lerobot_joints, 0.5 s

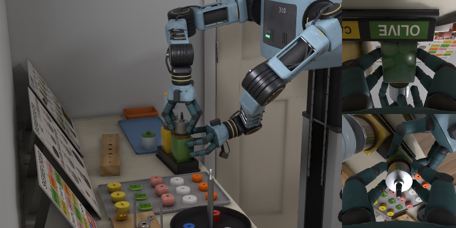R joints 82 11 -96 83 82 -81 -65, 457 22 963, 0 0 -100, -75 66 0, 38, tips 19 -27 131, 19 27 132, -19 27 131, -19 -27 132. L joints 62 7 -132 97 -16 -103 40, 440 22 894, 97 1 -22, -1 100 0, 49, tips 19 33 130, 19 -33 131, -19 -32 131, -19 33 131. Torso joints 789. Base. Camera 1055 1568 1521, -33 -90 -30, -94 35 -2
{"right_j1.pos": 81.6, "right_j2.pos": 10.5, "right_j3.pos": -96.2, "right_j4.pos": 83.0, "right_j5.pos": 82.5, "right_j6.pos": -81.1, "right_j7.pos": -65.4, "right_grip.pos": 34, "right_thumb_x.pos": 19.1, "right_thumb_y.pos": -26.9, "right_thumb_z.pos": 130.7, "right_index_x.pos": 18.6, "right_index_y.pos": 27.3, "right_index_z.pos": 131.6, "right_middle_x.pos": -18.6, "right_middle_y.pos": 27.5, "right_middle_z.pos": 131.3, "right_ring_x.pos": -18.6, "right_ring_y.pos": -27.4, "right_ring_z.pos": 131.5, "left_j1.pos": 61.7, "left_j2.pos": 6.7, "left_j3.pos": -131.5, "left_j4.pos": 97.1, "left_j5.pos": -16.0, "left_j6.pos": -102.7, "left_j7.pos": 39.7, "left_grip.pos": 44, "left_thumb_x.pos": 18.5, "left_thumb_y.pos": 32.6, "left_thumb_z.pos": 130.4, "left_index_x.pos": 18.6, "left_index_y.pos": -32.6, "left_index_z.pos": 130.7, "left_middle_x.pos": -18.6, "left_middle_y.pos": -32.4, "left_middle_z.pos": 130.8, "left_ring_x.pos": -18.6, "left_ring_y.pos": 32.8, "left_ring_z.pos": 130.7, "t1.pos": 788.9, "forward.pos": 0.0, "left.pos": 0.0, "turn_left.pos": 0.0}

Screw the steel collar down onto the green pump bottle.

{"right_j1.pos": 81.3, "right_j2.pos": 10.4, "right_j3.pos": -95.9, "right_j4.pos": 82.8, "right_j5.pos": 82.2, "right_j6.pos": -81.4, "right_j7.pos": -55.9, "right_grip.pos": 0, "right_thumb_x.pos": 18.4, "right_thumb_y.pos": -7.7, "right_thumb_z.pos": 125.8, "right_index_x.pos": 18.6, "right_index_y.pos": -0.5, "right_index_z.pos": 121.8, "right_middle_x.pos": -18.6, "right_middle_y.pos": 0.3, "right_middle_z.pos": 122.5, "right_ring_x.pos": -18.6, "right_ring_y.pos": 0.5, "right_ring_z.pos": 121.7, "left_j1.pos": 61.7, "left_j2.pos": 6.7, "left_j3.pos": -131.5, "left_j4.pos": 97.1, "left_j5.pos": -16.0, "left_j6.pos": -102.7, "left_j7.pos": 39.7, "left_grip.pos": 31, "left_thumb_x.pos": 18.7, "left_thumb_y.pos": 4.6, "left_thumb_z.pos": 122.4, "left_index_x.pos": 17.6, "left_index_y.pos": 11.4, "left_index_z.pos": 110.7, "left_middle_x.pos": -19.6, "left_middle_y.pos": 12.5, "left_middle_z.pos": 110.7, "left_ring_x.pos": -19.6, "left_ring_y.pos": -11.3, "left_ring_z.pos": 110.7, "t1.pos": 788.7, "forward.pos": 0.0, "left.pos": 0.0, "turn_left.pos": 0.0}
